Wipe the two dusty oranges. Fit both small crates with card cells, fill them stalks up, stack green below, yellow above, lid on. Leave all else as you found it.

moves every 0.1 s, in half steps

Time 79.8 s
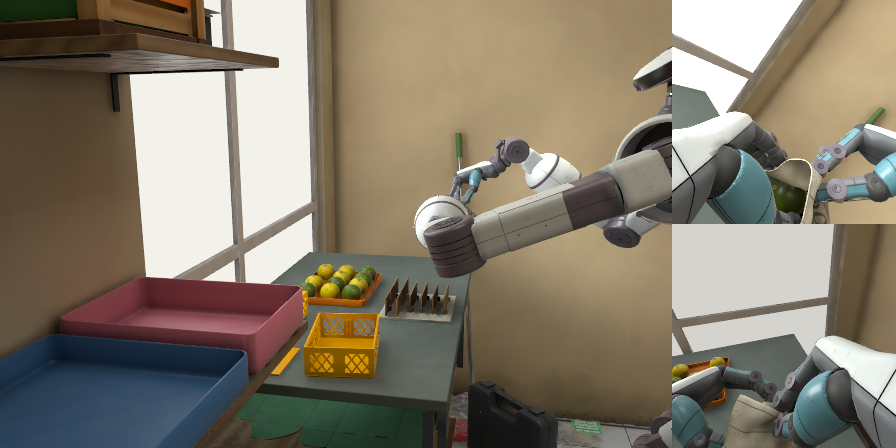C511 R598582762460582459428500570000t521547654i534561655m509563655e734603758 L590592754566534567572500430045t521476653i533411654m509410654e563577585

R502498502
R512480510
R521458523 L496500498
R531434535 L476502493496500506500
R529426537500498500500 L450504486489500514500
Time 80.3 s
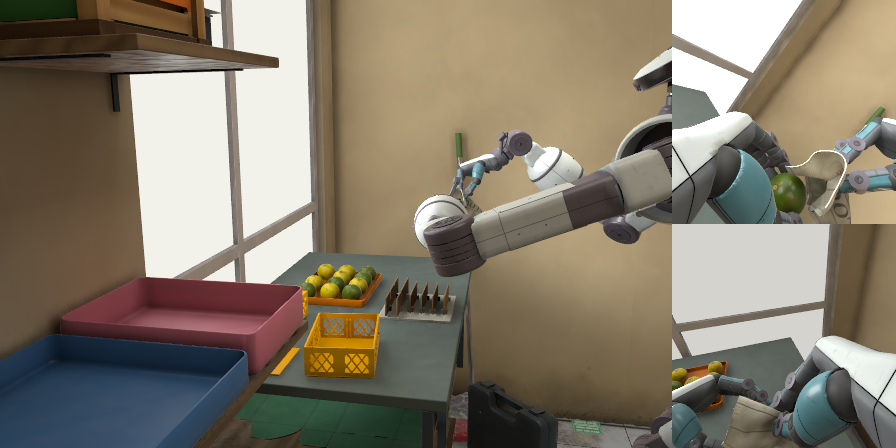C511 R601575766460582459428500570000t521547654i534561655m509563655e735599760 L589592754565536567572500430045t521476653i533411654m509410654e562575585

R507448520508488494500 L421506477481502519500e472396489
R478484495518480491500 L403510472477504523500e474390489
R451518476525474487500 L393508470477504525500e480404491
R437536466525474487500 L395514470475504527500
R433542463524474489500 L395506470477502527500
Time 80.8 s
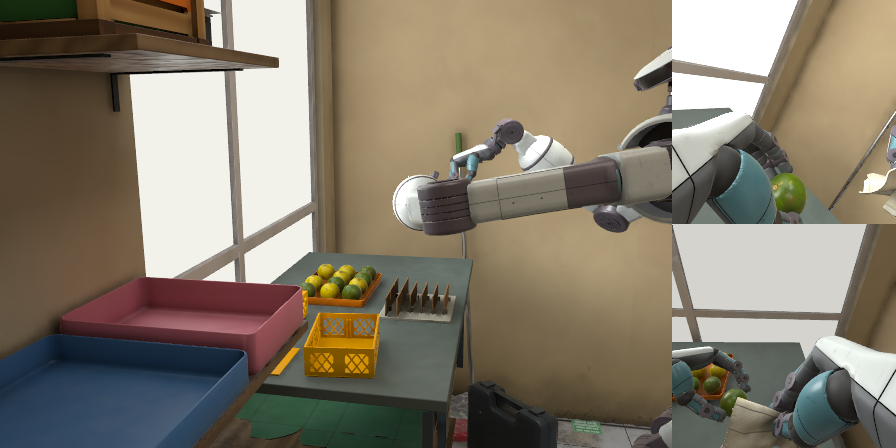C511 R596572765473590466417497556000t521547654i534562655m509563655e726591763 L565595746557559557570501428045t521476653i534411654m509410654e557553583

R433542459524474489500 L397506470477502527500
R433542459524474489500 L397508470475502527500
R431544459524474489500 L397508472475504527500e497468514
R431546459524474489500 L397512474477504527500e497468518
R433546459524474489500 L397512474477502527500
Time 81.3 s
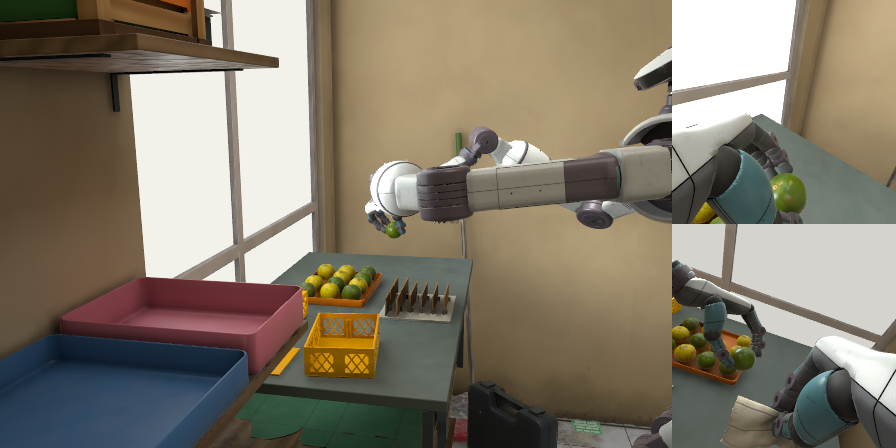C511 R579583755490598482406496535000t521547654i534562655m509563655e710587760 L538598738543581541567502426045t521476653i534411654m509410654e556546584

R441550462524476489500 L397512472477502527500
R447552468524476491500 L399508472477502527500
R457566472518480493500 L399510472477502529500e499476534
R465578479512488496500 L399512474475502529500e501476538
R478582487506494498500 L399510474477504527500e503480538
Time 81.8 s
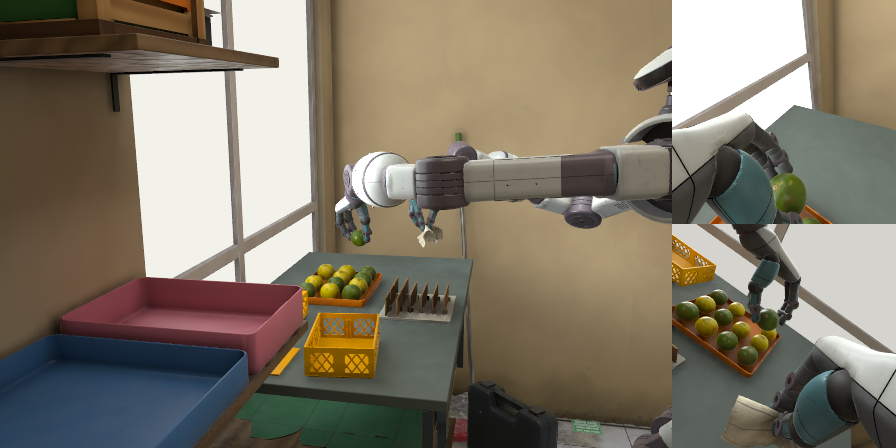C511 R567599748500600499401500516000t521547654i534562655m509563655e698587755 L510602729523595521565502424045t521476653i534411654m509410654e556542591

R490576492502498500500 L401516474477504527500
R498558498 L401516474477502529500
R500546498 L411526477477502529500
R500522500 L431542483483502521500
R500508500 L454558488490500512500e505516530
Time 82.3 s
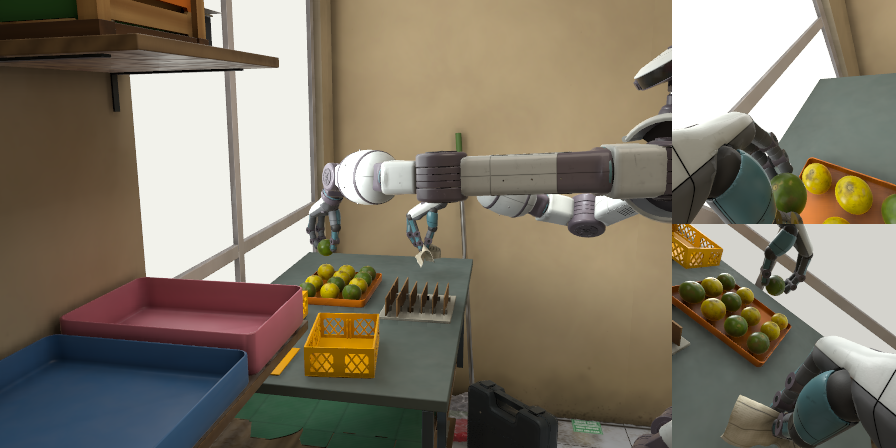C511 R565613747500600500401500516000t521547654i534562655m509563655e700593752 L486608722502600502562500422045t521476653i534411654m509410654e557541602

Re502496506 L478558495496500506500
L492544500
L500524502
hold
Lt500488499
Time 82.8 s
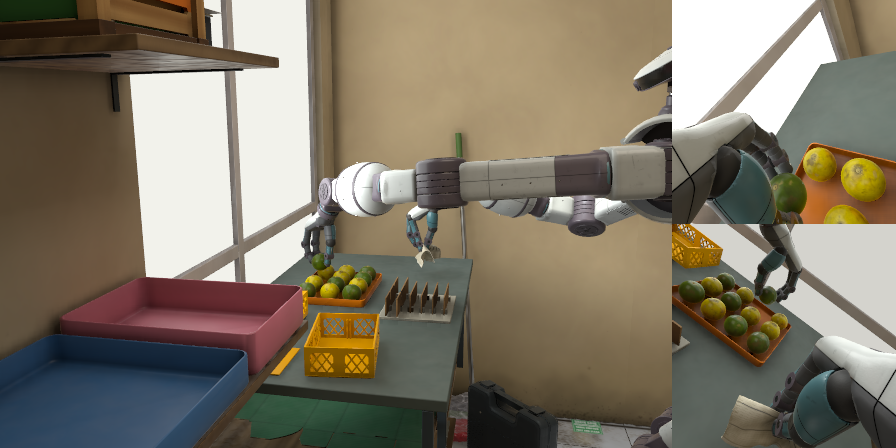C511 R565613747500600500401500516000t521547654i534562655m509563655e700593753 L483618721500600500562500422045t521476653i534411654m509410654e558545605

hold
hold
R500518500 L496520500
R500534500 L494540500
R500548500 L496554502
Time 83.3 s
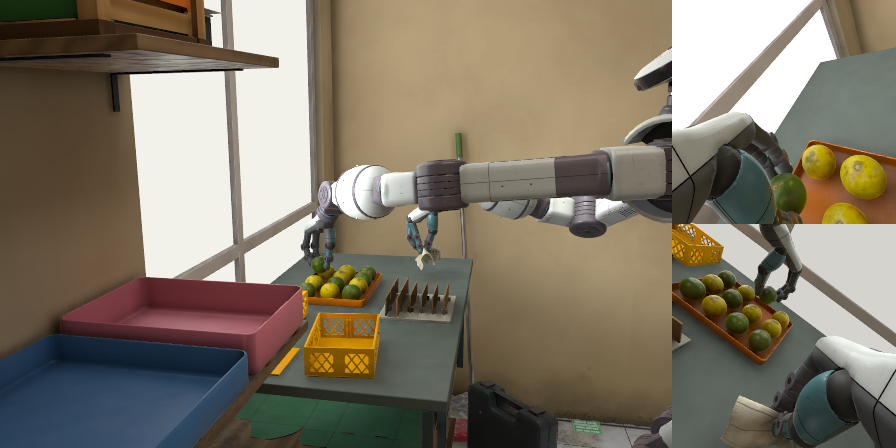C511 R565617747500600500401500516000t521547654i534562655m509563655e701594752 L483621721500600500562500421045t521476653i534411654m509410654e558547606

R498546500 L496548502500500502500
R500548500 L498538500
R500544500 L502528498
R502540498 L502514498
R500532500 L500504500
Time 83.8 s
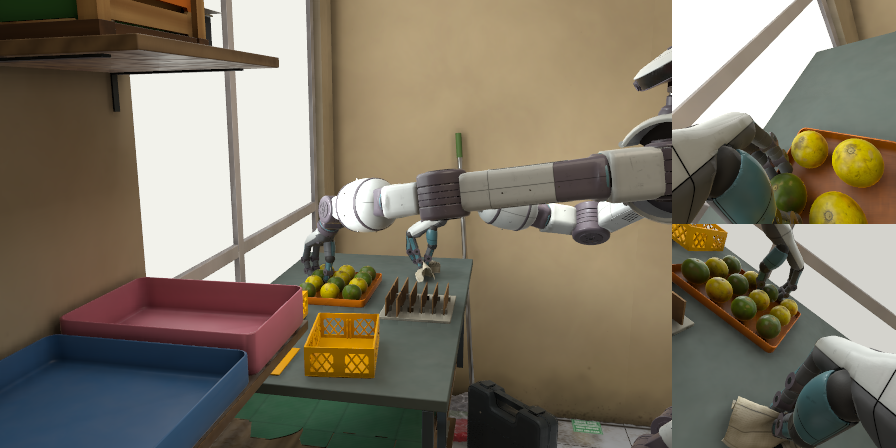C511 R565627747500600500401500516000t521547654i534562655m509563655e702599750 L482630721499600500562501421045t521476653i534411654m509410654e559552607

R500520500
hold
hold
hold
Rt502513495i499496498m499495497 Lt501494499i500503500m500503499
R500498500t501500498i501508501m500507499 L500498500t500499500i500501500m500501500
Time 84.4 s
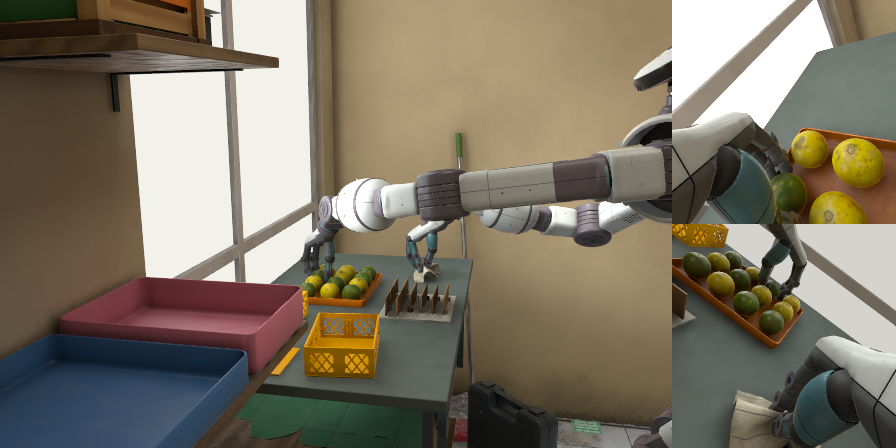C511 R565631747500600500401500516000t521547654i534562655m509563655e703601749 L482630721499600500562501421046t521476653i534410655m509410654e559552607

Rt501486499i501519501m500516498 Lt500501500i500499500m500499500
R500500500t501480500i500525500m500523500 L500500500
Rm500520500 L500500500t500501500i500499500m500499500
R500496500m500511501 L500494500i500499500m500499500
R500476500 L500470500t500504500i500495500m500495500e496478498
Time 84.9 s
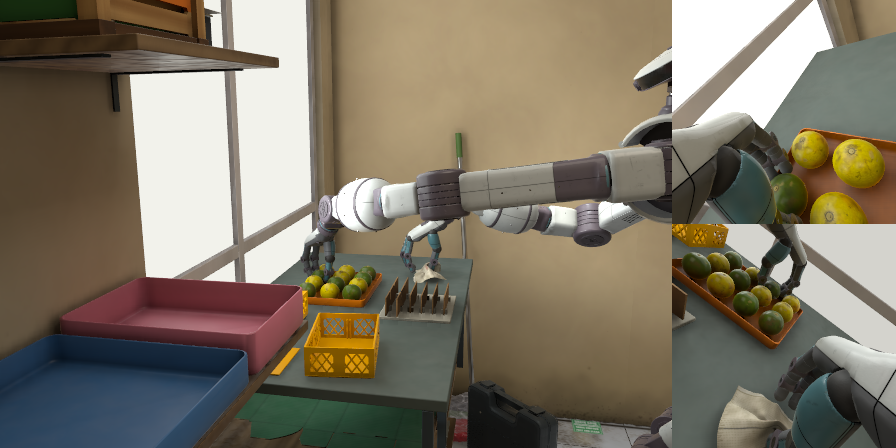C511 R565630747500600500401500516039t522528653i534588655m509588654e703601749 L482630721499600500562501421050t521479654i534408655m509408655e559552607

R500452500 L500444500t500505500i500493500m500494500
R500430500 L500414500t500504500i500495500
R502422500 L502402496t500501500
R500422500e487462518 L504390488e493444474
R500434500 L513398476e492442458
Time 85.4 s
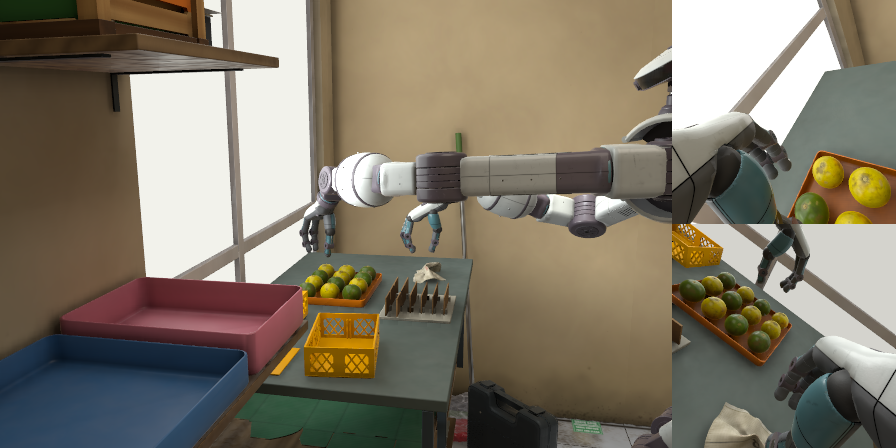C511 R565613747500600500401500516040t522528653i534588655m509588655e700594752 L483606720499600500562501422060t521482654i534403655m509402655e557541603

R500446500 L528418451500496500500
R500462500 L541442427502494502500
R498478500 L549462410504492502500
L552472404504494502500e501482374
L554480402504494502500e509482374
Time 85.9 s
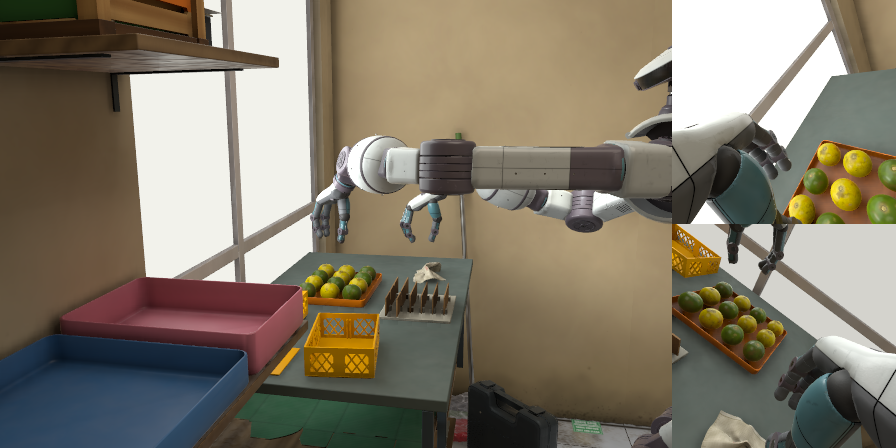C511 R565606747500600500401500515040t522528653i534588655m509588655e698590754 L493594703496600502566505425060t521482654i534403655m509402655e556532576

L556478404504494502500
L556478406502494500500
L556480404502494500500
L554478404502494502500e528498395
L554478404502492502500e534498395
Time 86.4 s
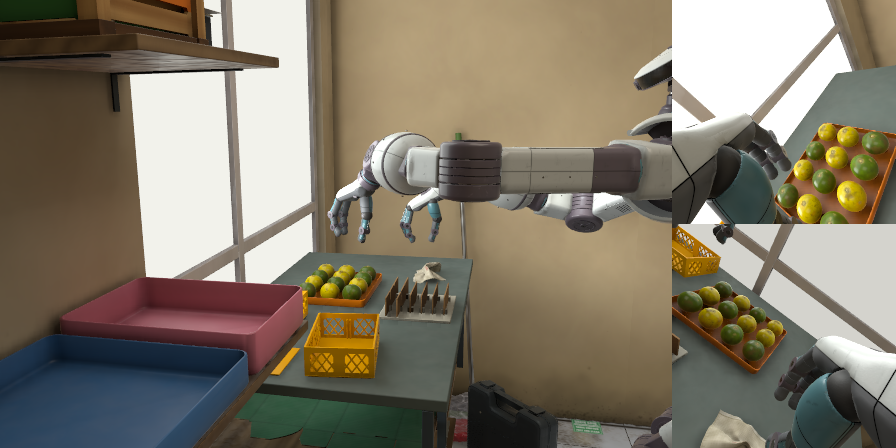C511 R565606747500600500401500516040t522528653i534588655m509588655e698589754 L508588676492599506570510429060t521482654i534403655m509402655e561531546

L554480404502492500500e538502399
L554478404504494500500e544508400
L554482404504494502500e548510402
L552478404502494502500
L554478404502494502500
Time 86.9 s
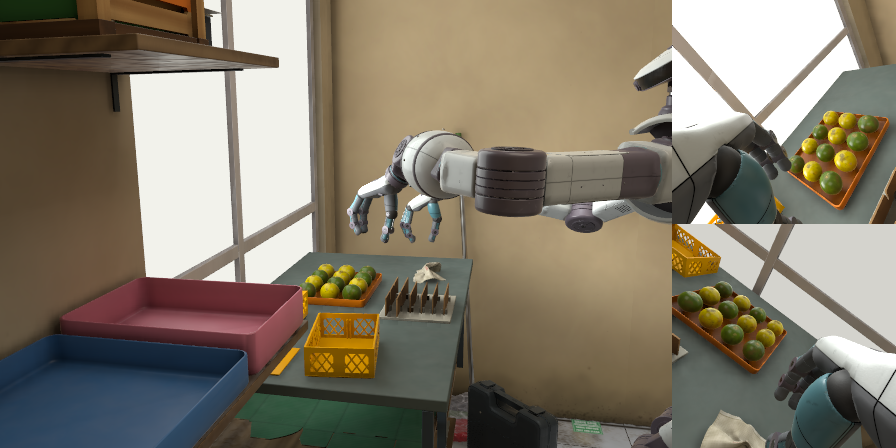C511 R565606747500600500401500516040t522528653i534588655m509588655e698590754 L522582652489599509574514434060t521482654i534403655m509402655e573533520

L554478404502494502500
L554478404502494502500
L554478404502494502500
L554480404502492502500
L552480406502492502500
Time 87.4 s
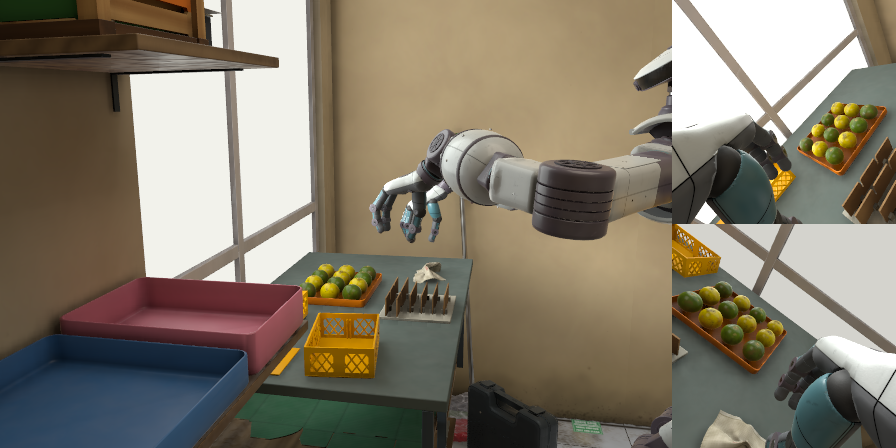C511 R565606747500600500401500516040t522528653i534588655m509588655e698590754 L536576628485598511577519440060t521482654i534403655m509402655e592537497

Re502500500 L547482416502494500500e581526431
L539484427502496500500
L530488445502496500500
R500502500 L522492459
L511496478
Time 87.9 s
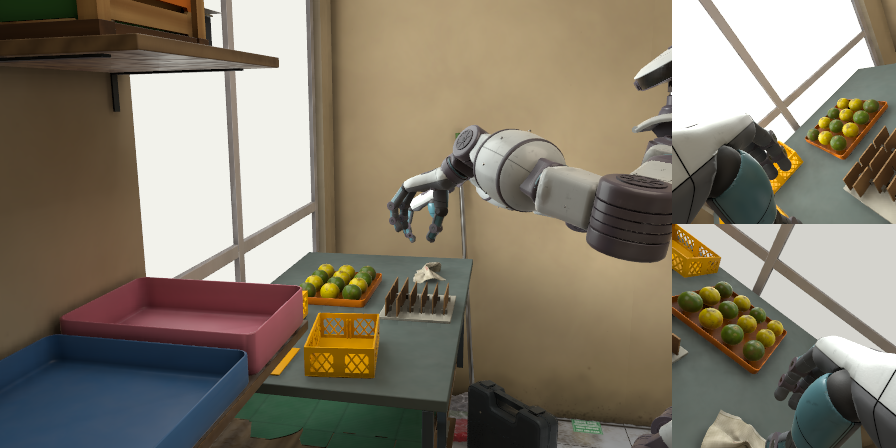C511 R565606747500600500401500516040t522528653i534588655m509588655e698590754 L544573614483598512579521443060t521482654i534403655m509402655e610542483

hold
hold
hold
R506476502
R520452505500502500500
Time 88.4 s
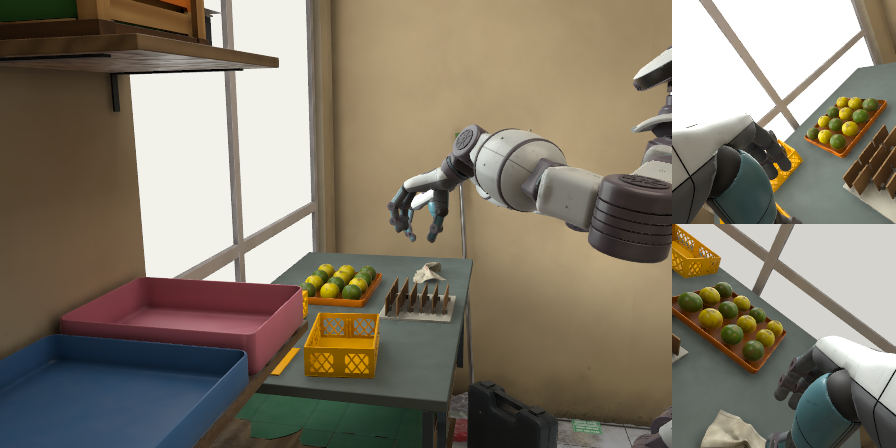C511 R565605747500600500401500516040t522528653i534588655m509588655e698589754 L545573613484598512579520443060t521482654i534403655m509402655e610542482

R550450514500510500500
R581472521500518500500
R601492528500522500500
R605500530500522500500e591512529
R605506530498520498500
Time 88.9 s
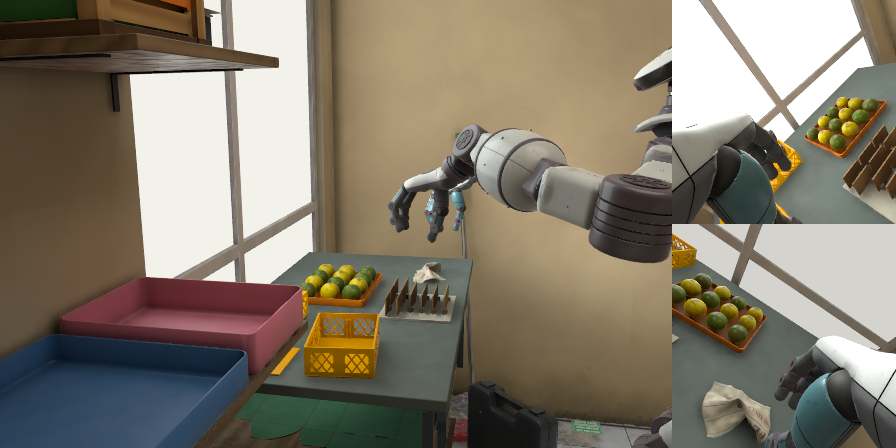C511 R585598753499600500405499530040t522528653i534588655m509588655e715590760 L545573613484598512579520443060t521482654i534403655m509402655e610543482

R605504530498520498500
R605504528498520498500
R605506528500522498500
R605506530500522498500
R605506528500520498500
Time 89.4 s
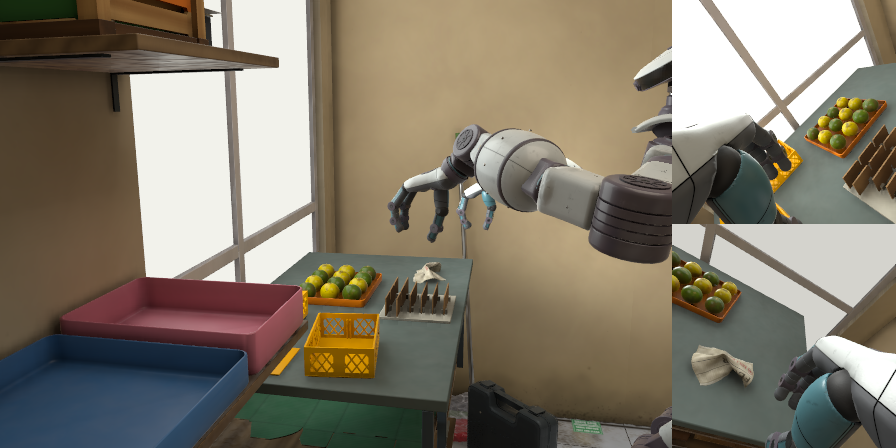C511 R614599761499600500413499548040t522528653i534588655m509588655e739593764 L545573613484598512579520443060t521482654i534403655m509402655e610543482

R607504528500520498500e602490508
R605504530498520498500e602484506
R605504530498522498500
R601506528500520498500
R591506523500518498500
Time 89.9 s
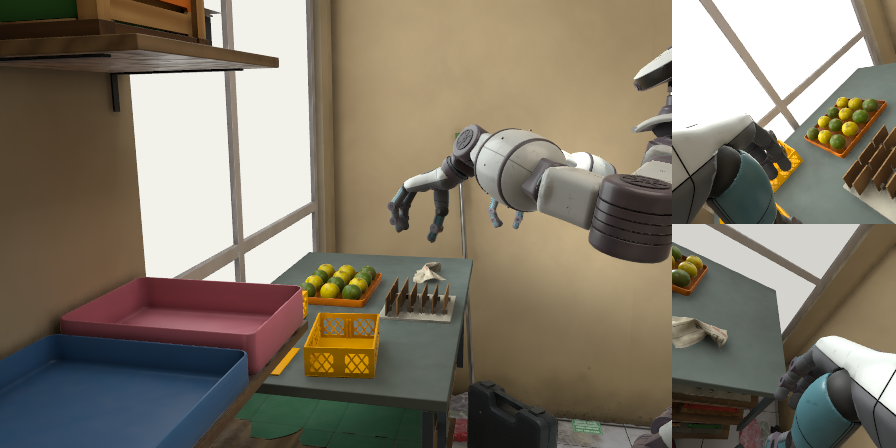C511 R641600768499600500423499563040t522528653i534588655m509588655e766590765 L545573613484598512579520443060t521482654i534403655m509402655e610543482

R579504521500516498500
R559502516498512498500
R542502512500508498500
R522502509500504498500
hold
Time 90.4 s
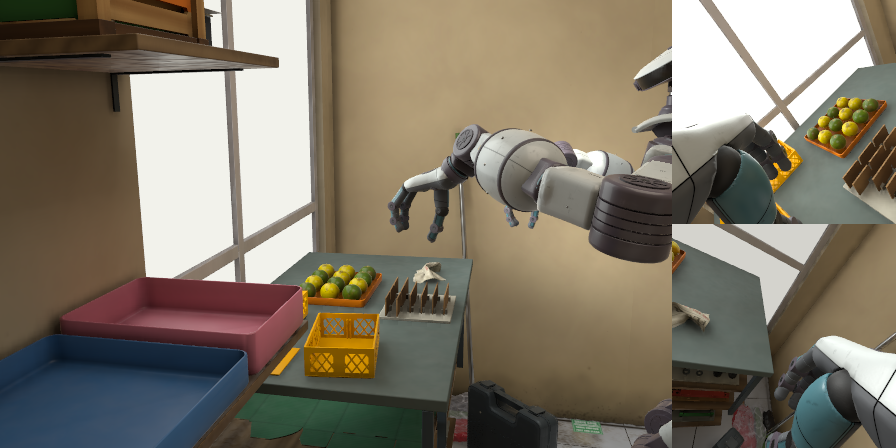C511 R653600772500600500428500569040t522528653i534588655m509588655e780586764 L545573613484598512579520443060t521482654i534403655m509402655e610543482

hold
hold
B500500501
B501503504
B501507510
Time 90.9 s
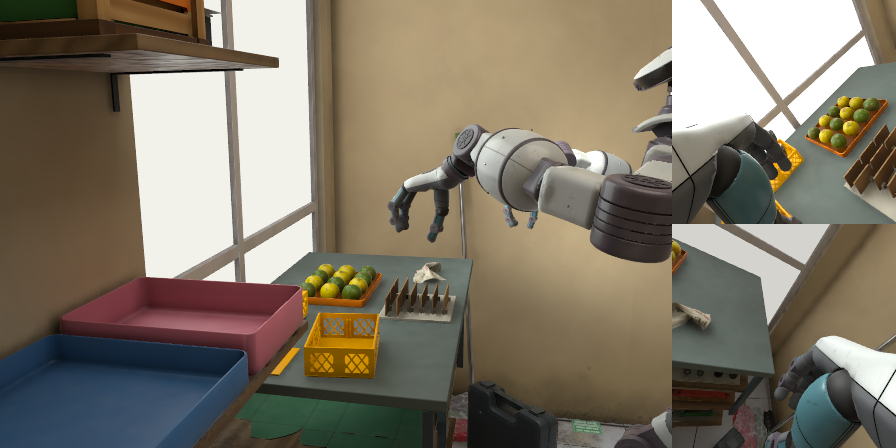C511 R651601771500600500428500569040t522528653i534588655m509588655e779586764 L544573611483598512580520443060t521482654i534403655m509402655e611542482

R498500498 B502511515
B502515521
B503519525
B504523530
B504526534
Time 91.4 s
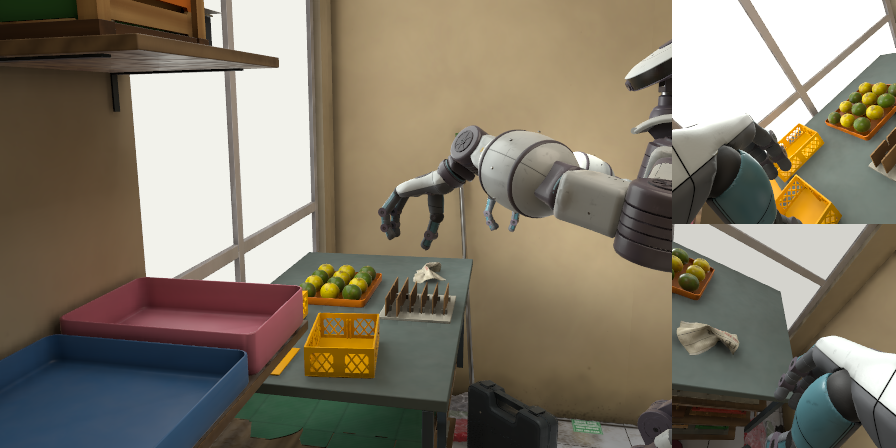C511 R630601758500600500422500562040t522528653i534588655m509588655e761586762 L537573590482598510584520450060t521482654i534403655m509402655e614542468

B504528538
B505531542
B505534545
B505536548
B505538551
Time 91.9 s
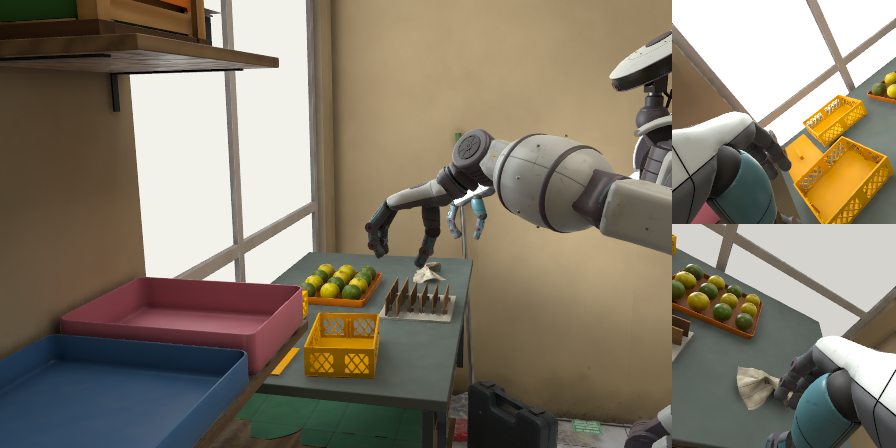C511 R594601730500600500413500549040t522528653i534588655m509588655e724586755 L529573549481598507591520464060t521482654i534403655m509402655e624543442

B506539553
B506540554
B505541555
B505542556
B506541556
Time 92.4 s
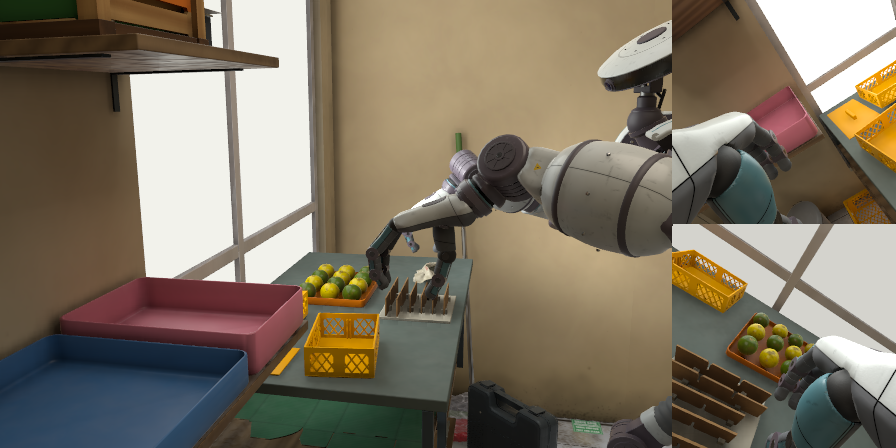C511 R557601688500600500405500531040t522528653i534588655m509588655e679586738 L528573498480598504596520483060t521482654i534403655m509402655e642543412

B506541555
B505540554
B505539552
B505537550
B505535547
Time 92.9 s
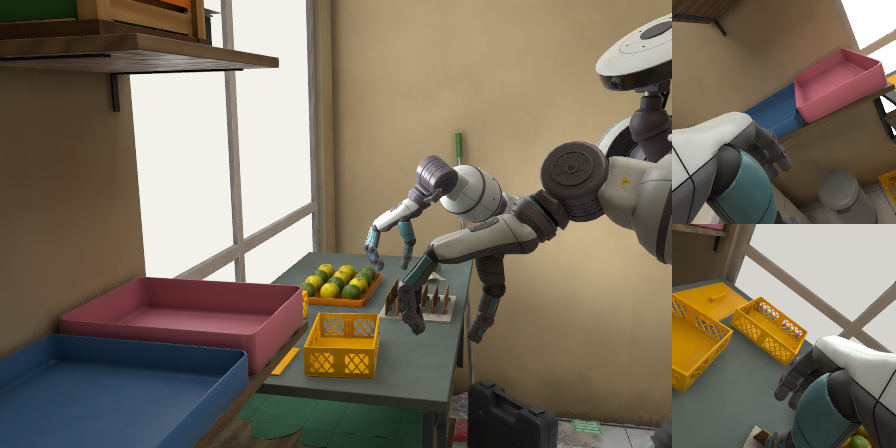C511 R530601642500600500401500513040t522528653i534588655m509588655e640586714 L537573449480598500598520501060t521482654i534403655m509402655e665543386

B505533544
B505531541
B504528537
B504524533
B503521529
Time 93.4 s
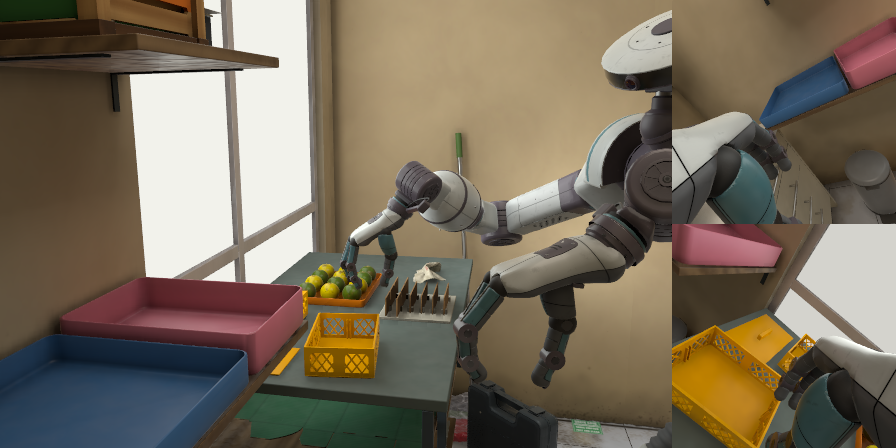C511 R515600605500600500400500500040t522528653i534588655m509588655e614586690 L549573416480598497597520514060t521482654i534403655m509402655e685543370

B503518524
B502514519
B502510514
B501506509
hold
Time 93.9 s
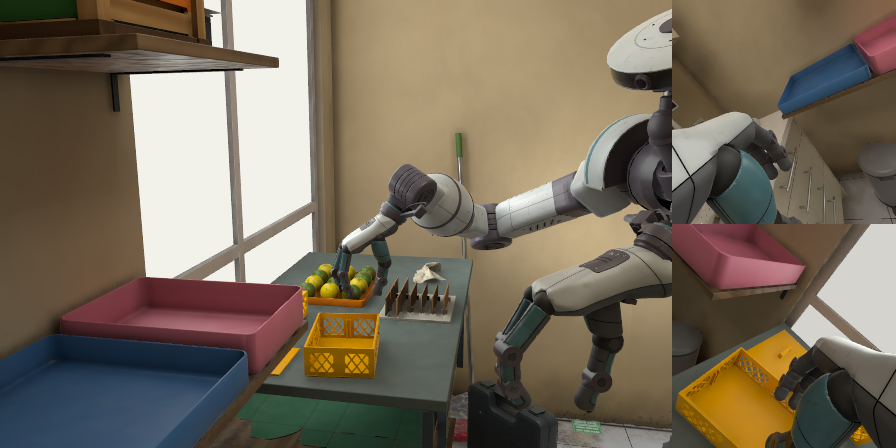C511 R511601590500600500400500494040t522528653i534588655m509588655e603586679 L555573403480598496596520519060t521482654i534403655m509402655e695543364

hold
R502500506t500502500i499499500m500499500
R509502528500502500500t500506500i499495500m500496500
R516504555500506500500t500509500i500492500m500493500
R525504585500510500500t499511500i500490500m500490500
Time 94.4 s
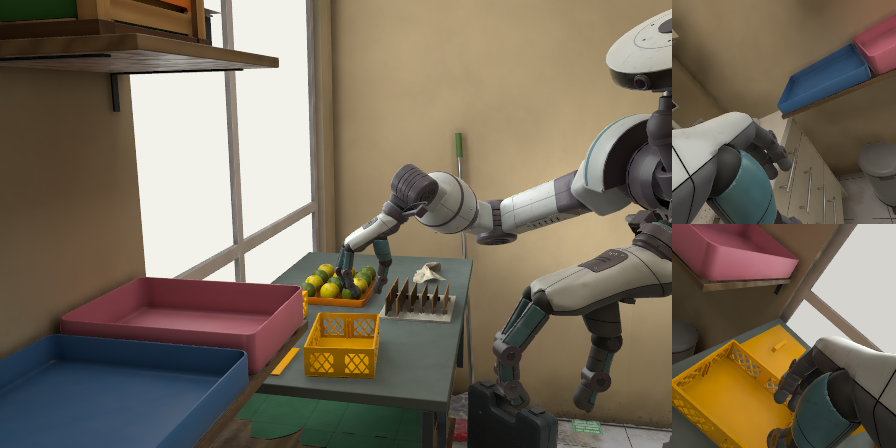C511 R513601598500600500400500497028t522534653i534582655m509583655e608584683 L555573403480598496596520519060t521482654i534403655m509402655e695543364

R530504603500512500500t499504500i500494500m500493500
R534506611500512500500t500504500i500494500m500495500
R534508609500512500500t500501499i500498499m500499499
R532506607500512500500t501506499i500497499m500498499e600380560
R530506603500512500500t500502500i500499500m500497500e590356549
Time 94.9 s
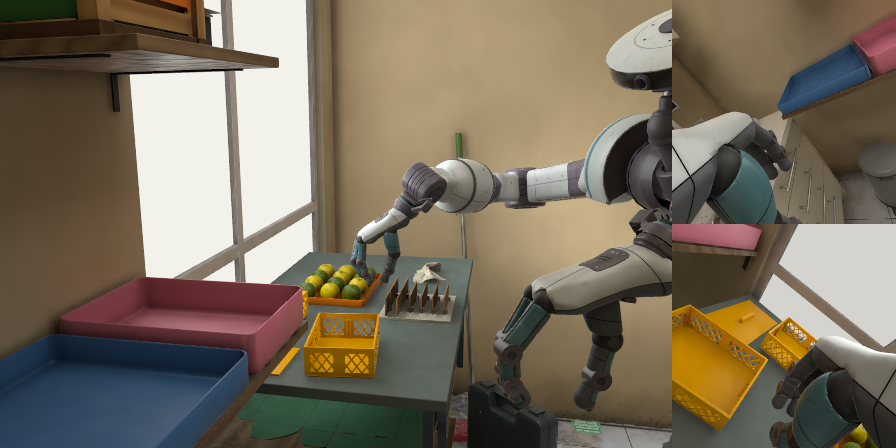C511 R522603626500600500400500507014t522541653i534575654m509576654e633562699 L555573403480598496596520519060t521482654i534403655m509402655e695543364

R528504597500510500500t500502500i500499500m500499500
R528506593500510498500t499498500i500501500
R528504597500510500500t499500500i500499500m500499500e558332504
R530506603498512500500t500505499i500498500m500497500
R532506611498512500500t501510498i499495499m500495499
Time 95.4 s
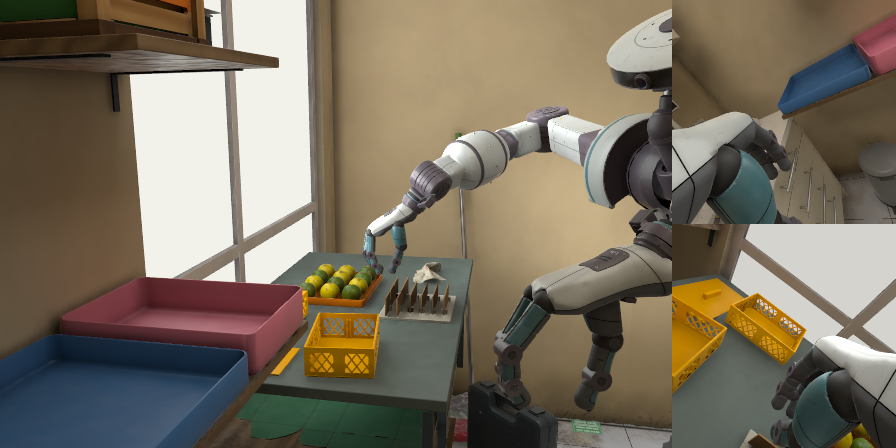C511 R529604652500600500401500517009t521544653i534573654m509573654e650521704 L555573403480598496596520519060t521482654i534403655m509402655e695542364

R534510611500512500500t500499500i500501500m500501500
R528518601500512500500t500496501i500502500m500502500
R523538579500510500500m500502501
R516552555
R507552526
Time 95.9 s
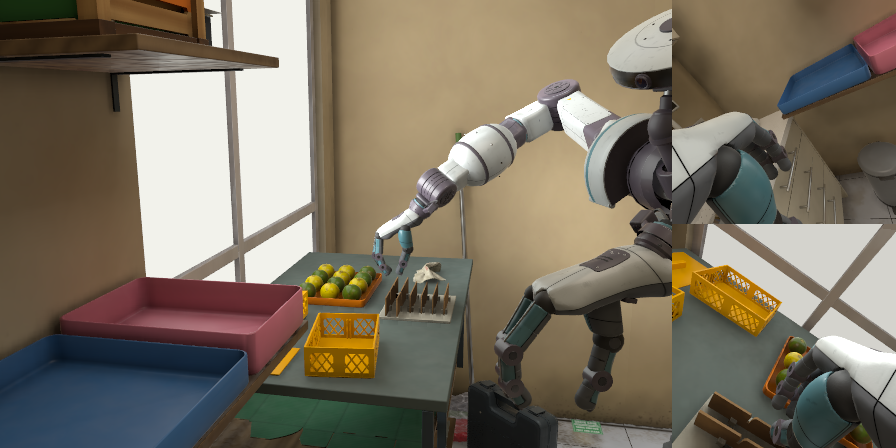C511 R535612672500600500403500524012t522542653i533574654m509574655e657504701 L555573403480598496596520519060t521482654i534403655m509402655e695542364

R502538510
hold
R500504498
R500498498500502500500
hold
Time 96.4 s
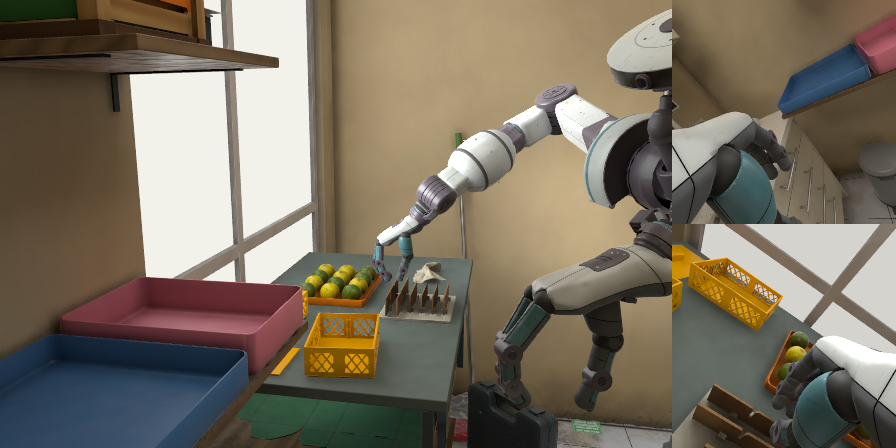C511 R535616673500600500403500525012t522542653i533574654m509574655e656507701 L555573403480598496596520519060t521482654i534403655m509402655e695542364

hold
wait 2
R500500498
R498500498
hold
hold
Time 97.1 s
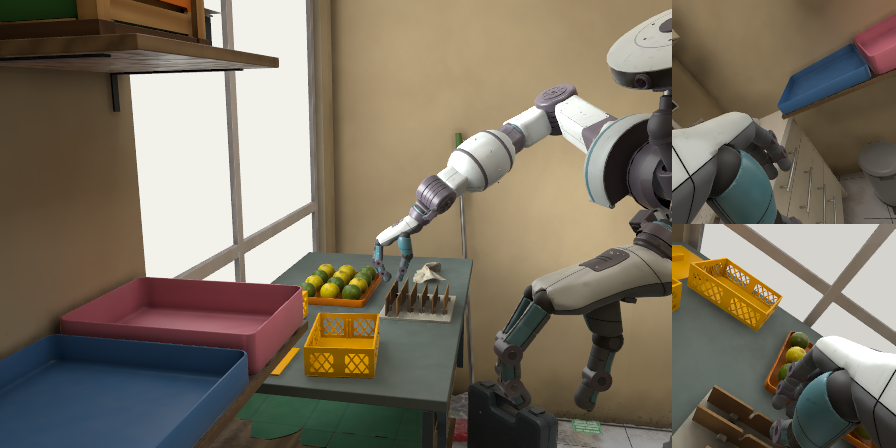C511 R535616672500600500403500525012t522542653i533574654m509574655e656507702 L555573403480598496596520519060t521482654i534403655m509402655e695542364

hold
R498524506
R494546512
R494556510
R496546506502502500500
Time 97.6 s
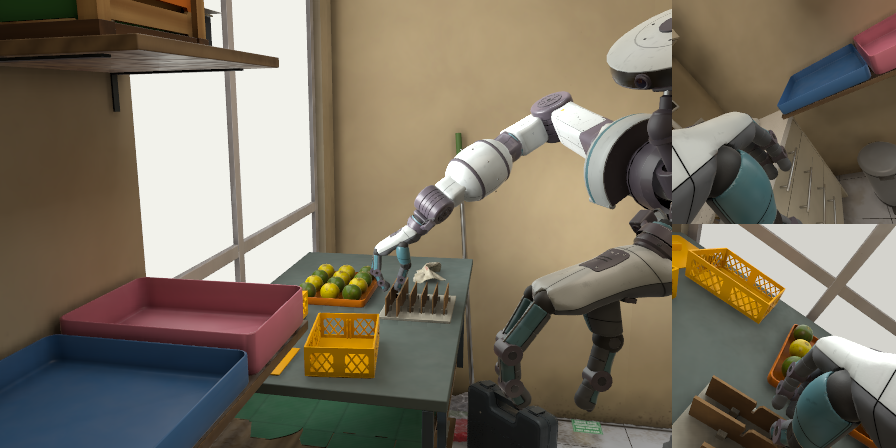C511 R534624674500600500403500525012t522542653i533574654m509574655e654512703 L555573403480598496596520519060t521482654i534403655m509402655e695542364

R500526502
R500508500
hold
hold
Rt500502500m500498500
R500502500t500505500i500496500m500495500
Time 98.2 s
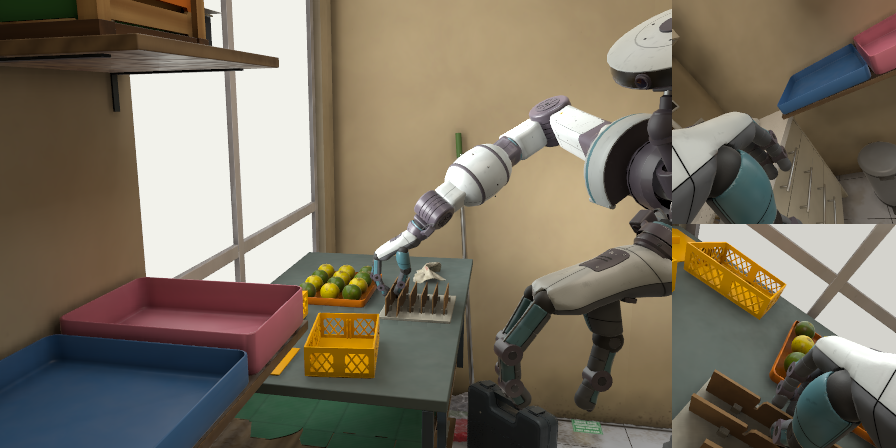C511 R534627674500600501403500525012t522542653i533574654m509574655e653515703 L555573403480598496596520519060t521482654i534403655m509402655e695542364

Rm500495500
Rt500505500m500495500
Rt500504500i500496500m500495500
R500496500t500504500i500496500m500495500
R500472500t500499500i500496500m500500499
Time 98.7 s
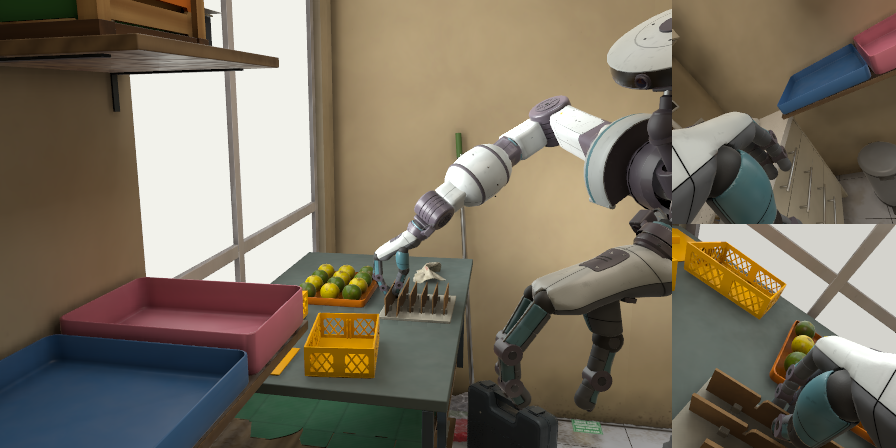C511 R534626674500600501403500525001t522547654i534569654m509568656e653515703 L555573403480598496596520519060t521482654i534403655m509402655e695542364

R500442500i500496500
R494410498500498500500t500506498i500500499m500496498
R486400491498496500500t500510497i499499499m499494498
R457412480500494500500t501513496i499499499m499493498
R429440469500492498500t501511497i499496499
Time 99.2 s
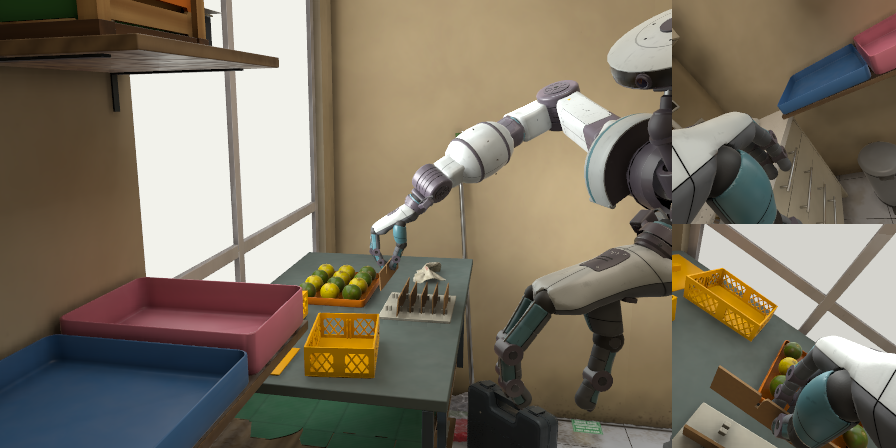C511 R530606672499600501403499523000t522548653i533569654m509566654e656505701 L555573403480598496596520519060t521482654i534403655m509402655e695542364

R419474463498490498500m500495498
R425492467498492500500i499495498
R433498469500494502500
R437496470502496502500
R437496470500496502500e446662490
